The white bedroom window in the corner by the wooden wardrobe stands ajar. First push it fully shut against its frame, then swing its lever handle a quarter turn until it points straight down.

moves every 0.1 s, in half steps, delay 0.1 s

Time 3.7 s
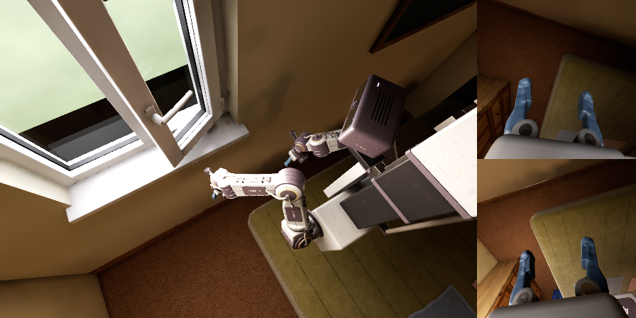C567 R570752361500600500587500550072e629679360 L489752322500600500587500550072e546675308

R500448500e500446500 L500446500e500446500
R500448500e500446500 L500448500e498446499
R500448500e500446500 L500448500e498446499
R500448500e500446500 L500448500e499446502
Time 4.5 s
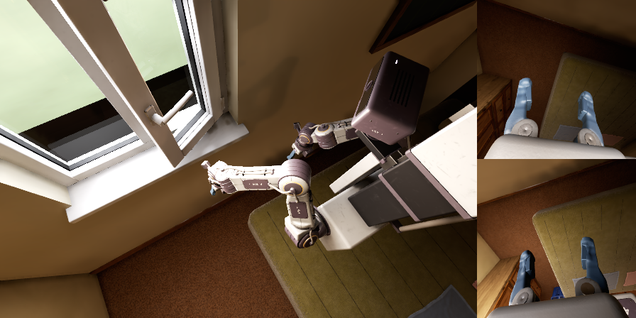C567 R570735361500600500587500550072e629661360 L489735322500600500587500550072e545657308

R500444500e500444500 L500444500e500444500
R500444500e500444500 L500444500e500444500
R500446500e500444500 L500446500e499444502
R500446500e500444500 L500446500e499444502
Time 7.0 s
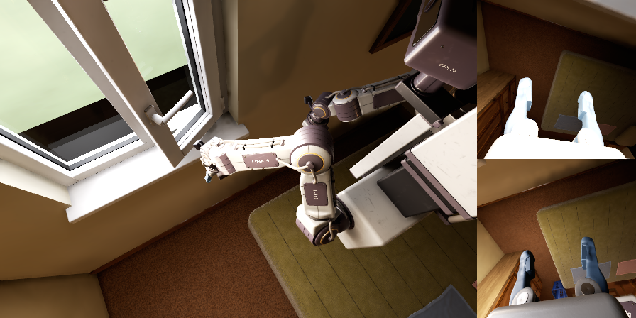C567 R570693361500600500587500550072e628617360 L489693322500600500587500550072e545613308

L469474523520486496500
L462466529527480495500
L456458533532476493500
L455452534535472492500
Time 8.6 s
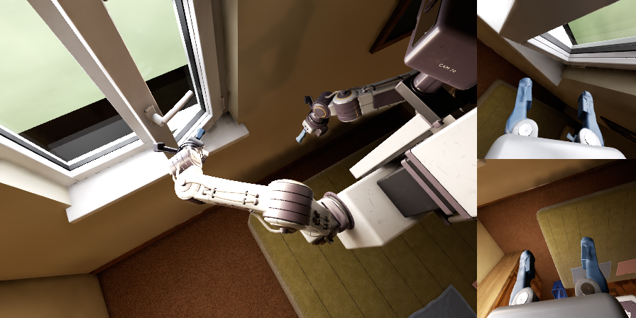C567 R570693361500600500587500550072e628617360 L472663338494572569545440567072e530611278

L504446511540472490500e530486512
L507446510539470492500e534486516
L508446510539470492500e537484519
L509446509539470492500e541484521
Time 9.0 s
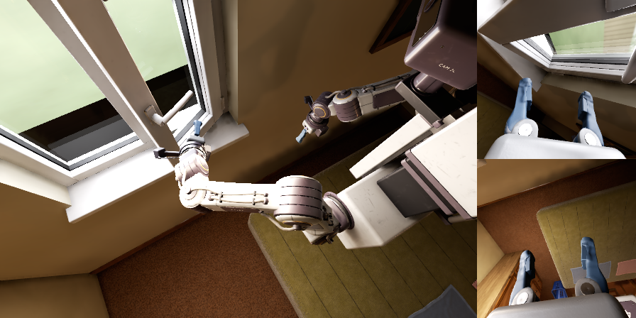C567 R570693361500600500587500550072e628617360 L473654340485556581531424558072e534609280

L511446510539472492500e542486524
L514448509539472492500e546488525
L517448510539472492500e549488527
L517450510539470492500e553490529
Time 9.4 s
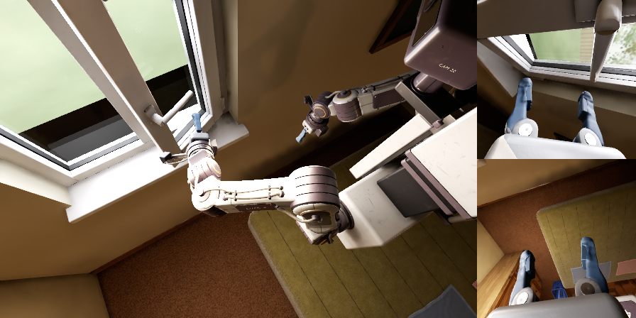C567 R570693361500600500587500550072e628617360 L475645341473538588519412544072e541607284

L518450513539470492500e556492532
L520452514539470492500e557494533
L519452516541472493500e560498537
L519454516539472492500e563502540
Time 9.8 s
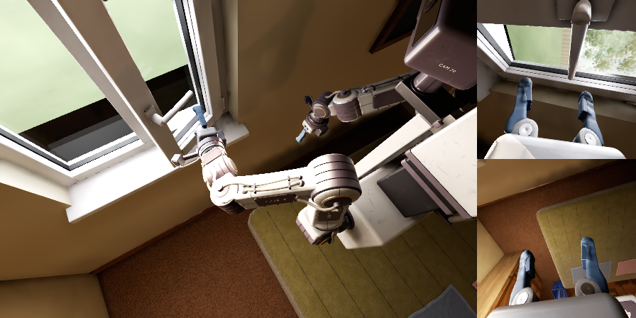C567 R570693361500600500587500550072e628617360 L478637343459520589508404526072e550605289

L519460516536474493500e562508546
L519466516532478493500e559510543
L516474514524482496500e550510534
L512480512519486498500
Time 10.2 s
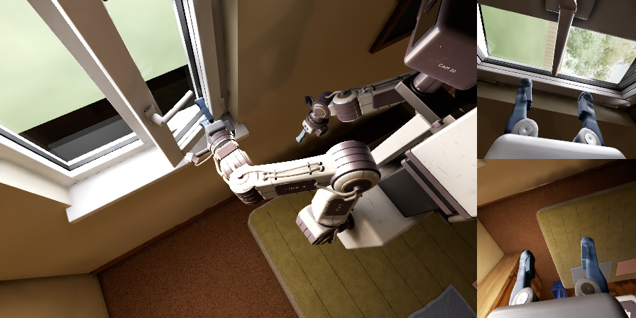C567 R570693361500600500587500550072e628617360 L481631346447505585501400507072e560606295

L507488508512492499500
hold
hold
L500498500
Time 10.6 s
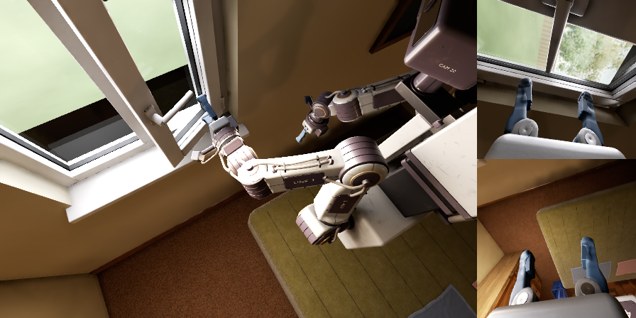C567 R570693361500600500587500550072e628617360 L482629347443500582500400500072e565607298

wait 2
L490506513500498500486
L477514527500496500471
L464522545
L453524558500496500467
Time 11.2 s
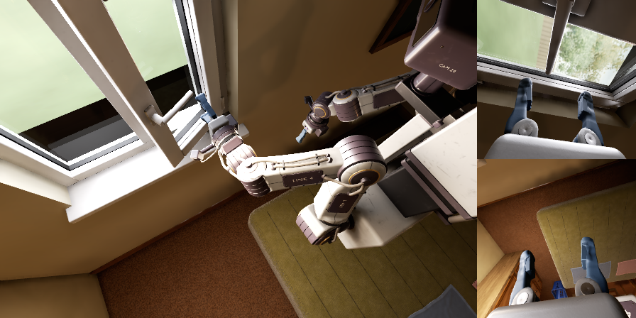C567 R570693361500600500587500550072e628617360 L480629349443500582500400500069e565607300

L451520563500496500500
L453516564500496500477
L460510552
L471504539
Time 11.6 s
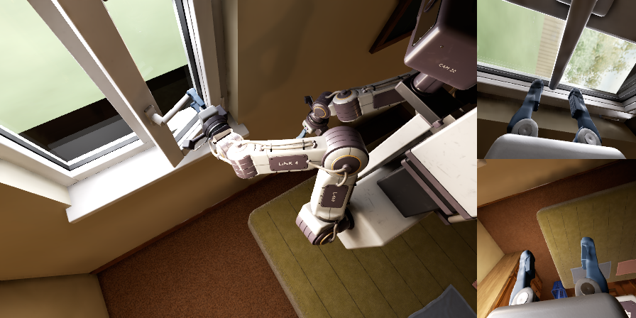C567 R570693361500600500587500550072e628617360 L473633358441500581500400500035e559610307

L483502523
hold
hold
L499500502500500500470
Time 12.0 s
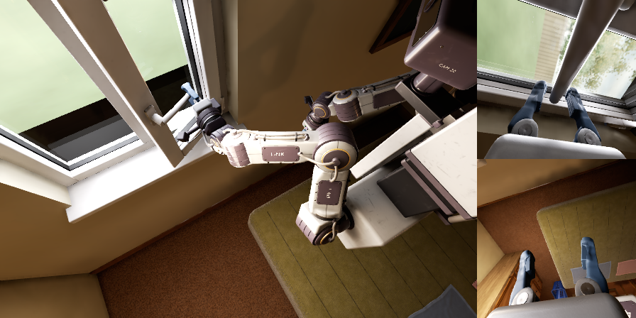C567 R570693361500600500587500550072e628617360 L469633363441500581500400500030e556612309

hold
L500500500
Le503504508
hold
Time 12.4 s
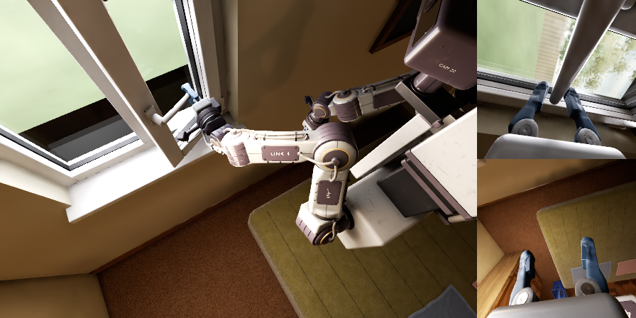C567 R570693361500600500587500550072e628617360 L469633363441500581500400500021e556612309

hold
hold
hold
L500498500
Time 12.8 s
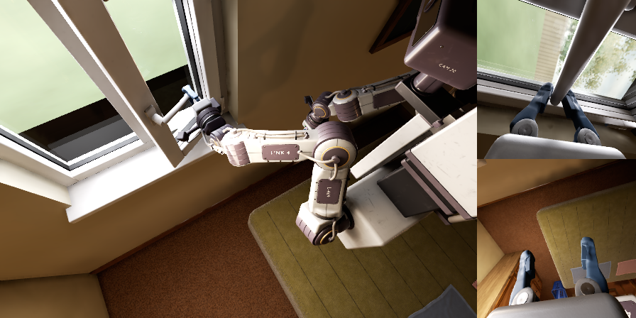C567 R570693361500600500587500550072e628617360 L469633364441500581500400500011e556612311

L491498505500506500500
L482498511500514500500
L466498522501526498500
L453498531502536501500
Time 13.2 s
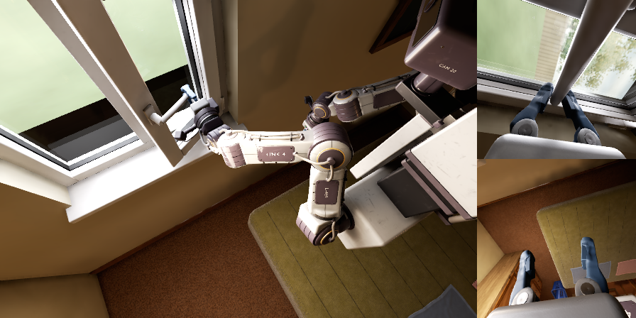C567 R570693361500600500587500550072e628617360 L467634364444501583500400501010e554612310

L447498539502542501500
L446498541502542501500
L453498540502540501500
L462498535502534501500
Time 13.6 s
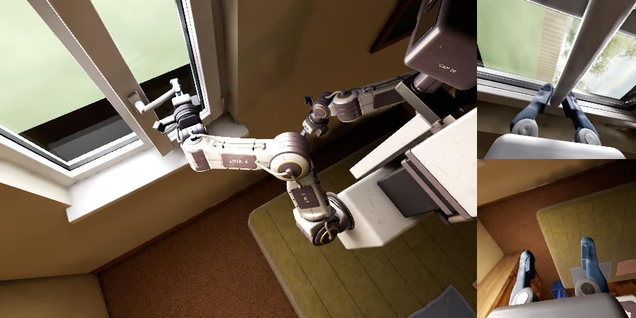C567 R570693361500600500587500550072e628617360 L459634371465501594500400501009e534617306

L472498527502526501500
L479498521502516501500
L484498515
L488498512
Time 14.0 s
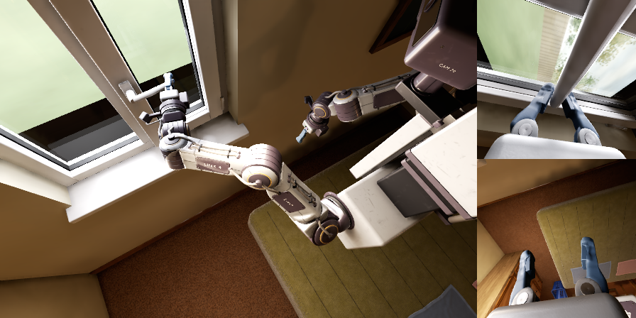C567 R570693361500600500587500550072e628617360 L455634376479500598500400500008e519625303

hold
L496498505500500500500
hold
hold
L497498501
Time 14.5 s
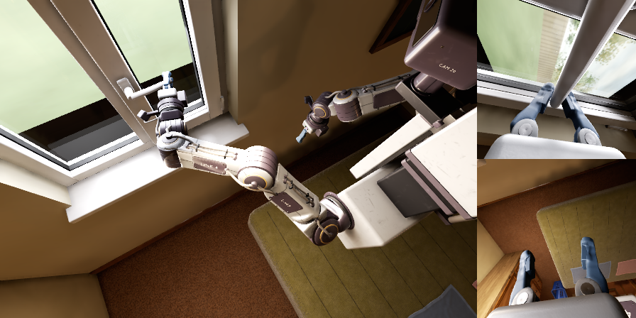C567 R570693361500600500587500550072e628617360 L454633377480500598500400500008e517628303

hold
L497498503
L495498506
L494498508
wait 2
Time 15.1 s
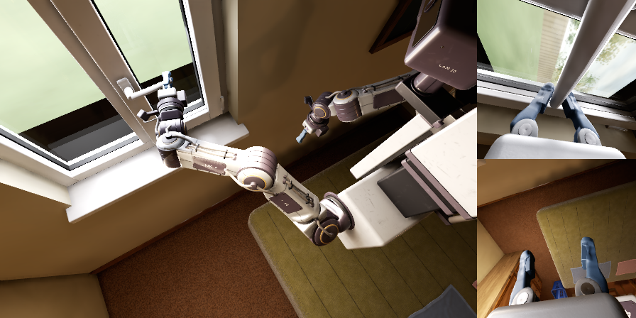C567 R570693361500600500587500550072e628617360 L454634377480500598500400500008e517628303

hold
hold
L497506503497498507500
L497514501492500512500
L497516501491500514500
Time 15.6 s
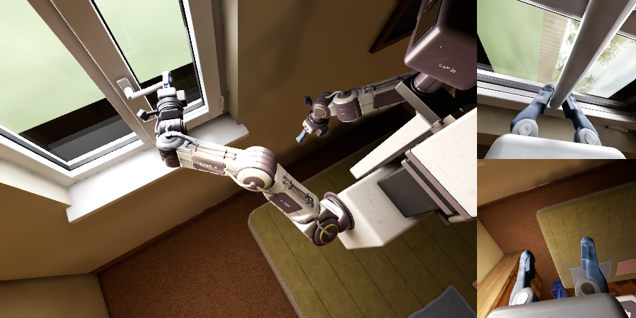C567 R570693361500600500587500550072e628617360 L454633377480500598501400500007e517628303

L497520501492500512500
L496534500487498518500
L493550497479498530500
L489560495475498539500
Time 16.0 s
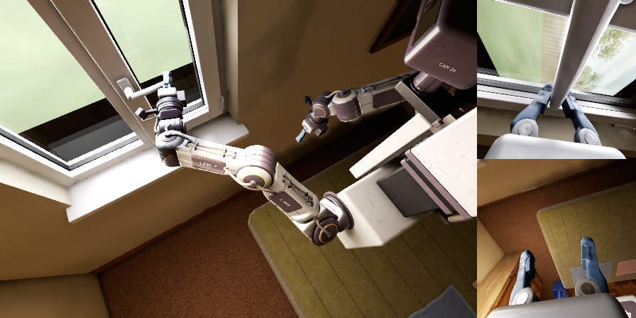C567 R570693361500600500587500550072e628617360 L453634377480502598509400503007e517628304

L485564493473498540500
L482564492472498542500
L478564490472498542500
L475562486471498544500
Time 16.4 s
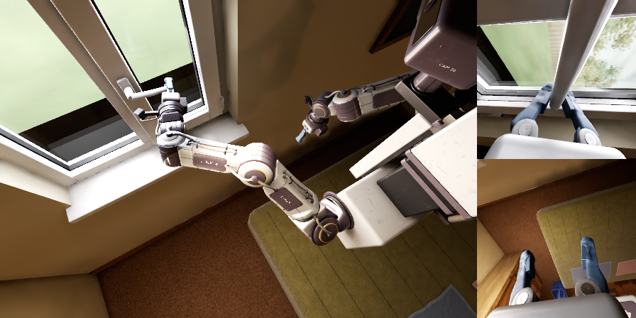C567 R570693361500600500587500550072e628617360 L453641377479509597530406515007e517630306

L472560485473498545500
L466556482473498545500
L463554481474498543500e492528516
L460552477474496543500
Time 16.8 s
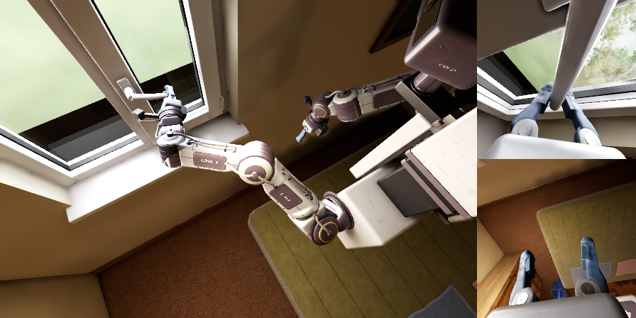C567 R570693361500600500587500550072e628617360 L450648375476517596552419527007e517632308

L458548476473496545500
L454544475473496545500
L453540474473498545500
L450536470473498545500
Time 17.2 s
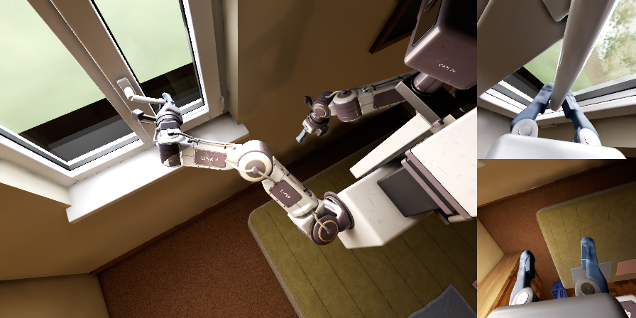C567 R570693361500600500587500550072e628617360 L445655373471523593569438537006e516635311

L448532469473496545500
L444528468473496545500
L444524468473496545500
L443518467475496546500
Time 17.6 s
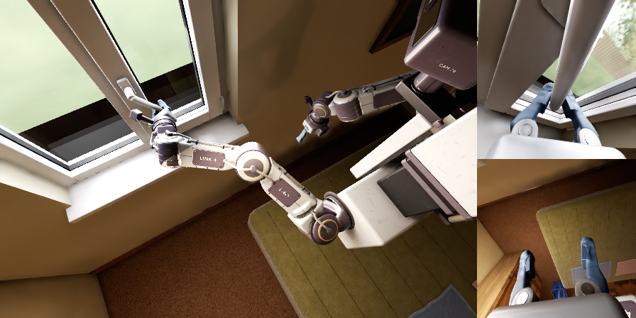C567 R571693361500600500587500550072e628617360 L440659370465528589581461544006e514638312

L443514467475498546500
L441508466474498547500
L441504466475498546500
L448500469479496536500
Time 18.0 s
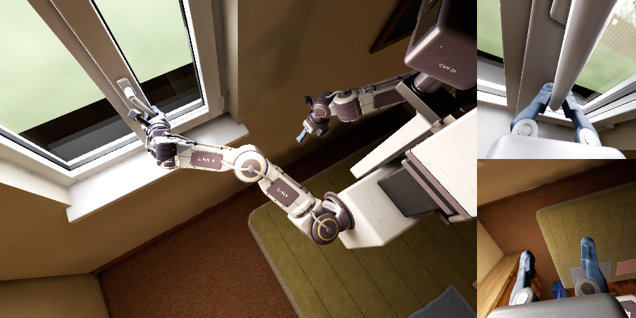C567 R571693361500600500587500550072e628617360 L433662366458531585587488548006e512641311

L459498474485496528500
L506496505506500492500
hold
hold
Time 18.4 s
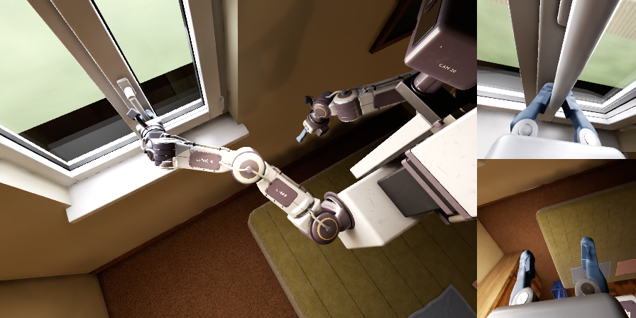C567 R571693361500600500587500550072e628617360 L429663363453531582587503549006e511643311

L512496508
L510496507502502496500
L510496507501502498530
hold
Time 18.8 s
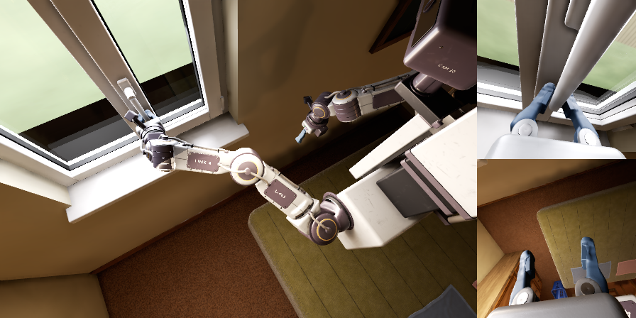C567 R570693360500600500587500550072e628617360 L429662363454531583587497549006e511642310

hold
L507498508
hold
hold
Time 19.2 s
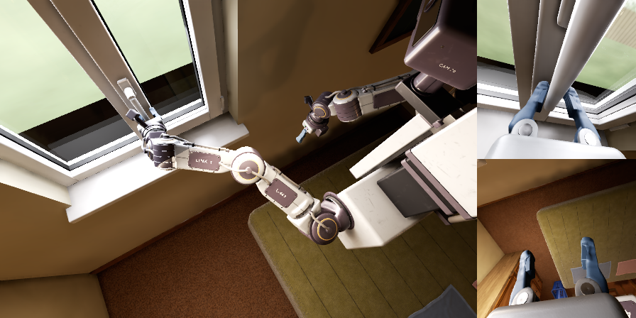C567 R570693361500600500587500550072e628617360 L431662364455531584588496548027e512642311

hold
hold
L501500498500500500522
L502498496
L506498487500500500536
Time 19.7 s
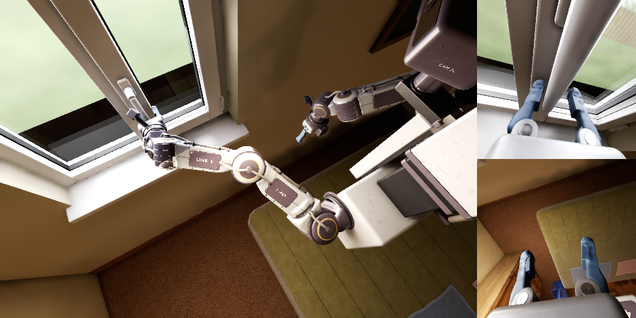C567 R570693361500600500587500550072e628617360 L431662365455531584588496548036e512642311

L514494474
L526492453
L540486428
L550482406e527452490
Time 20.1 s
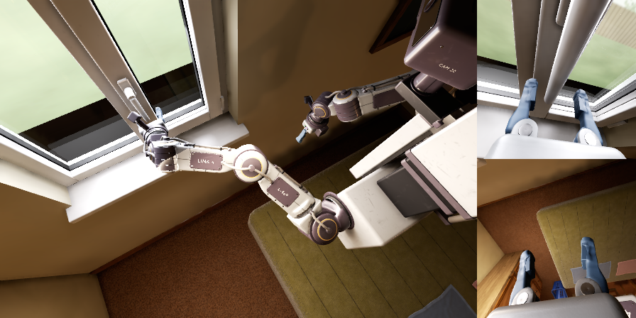C567 R570693361500600500587500550072e628617360 L433661361455531584588496548061e513640312

L556480394e524442472
L556482398e522438457
L549484413e518442451
L538490436e515454454
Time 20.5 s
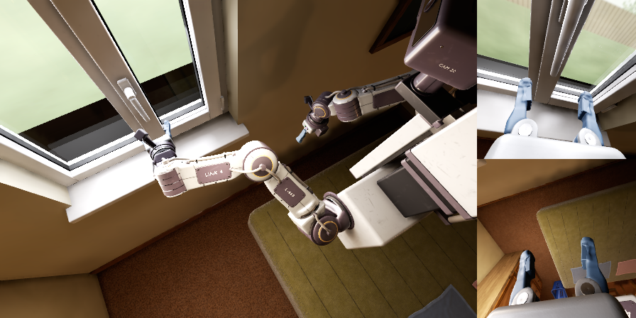C567 R570693361500600500587500550072e628617360 L441658345454531584587497549072e518631309

L524494463e508470468
hold
hold
hold
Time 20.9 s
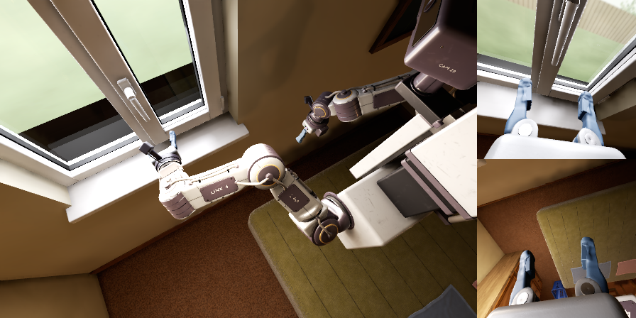C567 R570693361500600500587500550072e628617360 L446657337455531584587496548072e520625303

hold
hold
hold
hold
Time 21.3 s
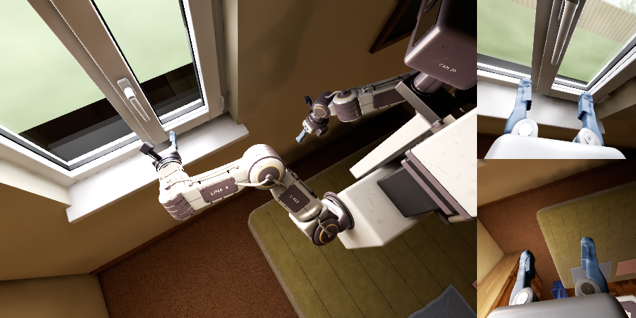C567 R570693361500600500587500550072e628617360 L446657337455531584588496548072e520625303

hold
hold
hold
hold
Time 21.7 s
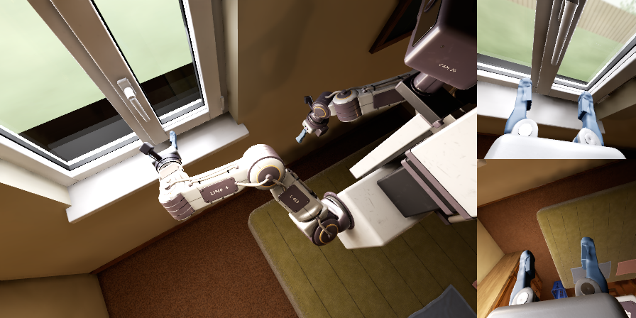C567 R570693361500600500587500550072e628617360 L446657337455531584588496548072e520625303

done
